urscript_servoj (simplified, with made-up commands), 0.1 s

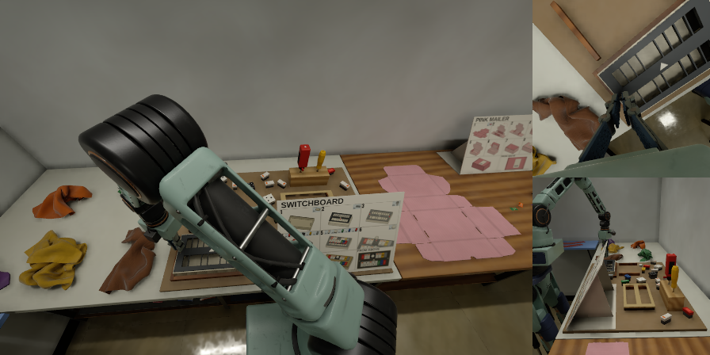R joints -58 46 -6 98 7 37 72, 335 418 101, 0 0 -100, -39 -92 0, 7. Torso joints 423. Base. Camera 0 129 780, 69 -5 -73, -8 -100 0
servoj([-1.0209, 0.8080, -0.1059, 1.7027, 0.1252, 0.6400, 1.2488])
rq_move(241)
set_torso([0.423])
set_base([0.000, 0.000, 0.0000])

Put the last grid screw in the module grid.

servoj([-1.0180, 0.8116, -0.1022, 1.7088, 0.1281, 0.6221, 1.2460])
rq_move(245)
set_base([0.000, 0.000, -0.0005])
